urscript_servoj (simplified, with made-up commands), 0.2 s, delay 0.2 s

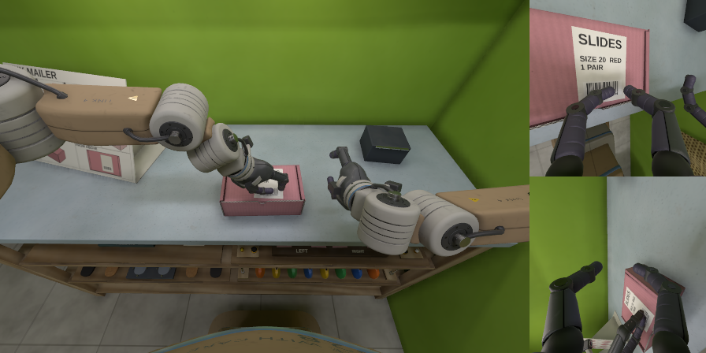R joints 68 38 -99 136 10 -96 -94, 444 -165 148, 87 2 -50, -50 0 -87, 45, tips 0 -31 146, 0 31 147. L joints 93 12 -99 99 -52 -14 -93, 424 -25 91, 27 -46 -85, -1 -88 48, 12, tips 0 17 146, 0 -12 145. Torso joints 488. Base. Head 0 50. Camera 99 -1 532, 64 0 -77, 0 -100 0
right: servoj([1.1923, 0.6652, -1.7209, 2.3673, 0.1815, -1.6778, -1.6327])
right: rq_move(164)
right: set_thumb([0.000, -0.031, 0.146])
right: set_index([0.000, 0.031, 0.147])
left: servoj([1.6229, 0.2050, -1.7318, 1.7218, -0.9017, -0.2450, -1.6301])
left: rq_move(230)
left: set_thumb([0.000, 0.017, 0.146])
left: set_index([0.000, -0.012, 0.145])
set_torso([0.488])
set_base([0.000, 0.000, 0.0000])
set_head([-0.0010, 0.8734])

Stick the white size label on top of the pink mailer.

right: servoj([1.1929, 0.6651, -1.7211, 2.3685, 0.1808, -1.6788, -1.6316])
right: rq_move(163)
left: servoj([1.6743, 0.2110, -1.7195, 1.8090, -0.9363, -0.2476, -1.5376])
left: rq_move(221)
left: set_index([0.000, -0.017, 0.147])
set_base([0.000, 0.000, 0.0001])
